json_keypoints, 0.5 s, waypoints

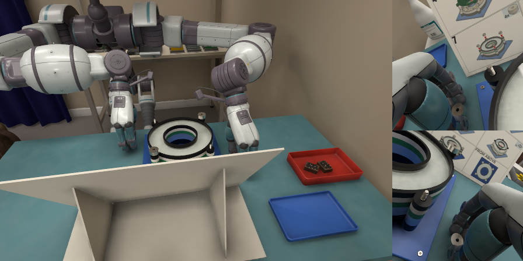R 603 146 14, 0 0 -100, 100 -2 0, 19, tips 21 37 154, 34 77 155, 9 76 155. L 729 485 15, 0 1 -100, -95 -32 0, 21, tips 22 -35 153, 34 -77 155, 9 -77 155. Base. Camera 1206 333 482, -81 5 -59, 7 100 -2
{"right": {"points": [603.6, 146.1, 134.4, 583.7, 146.7, 14.5, 623.0, 145.8, 14.4], "thumb": [21.4, 36.6, 153.5], "index": [33.6, 77.0, 154.6], "middle": [9.0, 75.6, 154.7]}, "left": {"points": [729.3, 483.8, 134.8, 710.0, 477.9, 14.7, 748.9, 491.1, 14.9], "thumb": [21.7, -35.4, 153.3], "index": [33.7, -76.7, 155.1], "middle": [9.2, -77.1, 154.8]}, "base": [0.0, 0.0, 0.000]}

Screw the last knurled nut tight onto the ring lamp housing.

{"right": {"points": [603.5, 146.1, 134.2, 592.1, 146.5, 14.2, 614.3, 145.9, 14.2], "thumb": [22.3, 46.6, 151.0], "index": [32.7, 71.6, 153.7], "middle": [9.0, 73.2, 153.2]}, "left": {"points": [729.3, 483.8, 134.7, 718.6, 480.8, 14.7, 740.3, 488.2, 14.8], "thumb": [22.0, -43.8, 151.3], "index": [33.1, -71.3, 153.4], "middle": [9.2, -73.1, 152.8]}}
